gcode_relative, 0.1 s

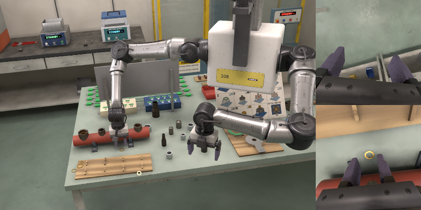R 260 -564 60, 0 1 -100, 53 -85 -1, 37. L 446 -54 271, 0 0 -100, 0 100 0, 94. Base. Camera 1378 212 1045, -78 -38 -50, -41 91 -6

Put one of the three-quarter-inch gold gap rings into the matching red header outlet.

G4 P0
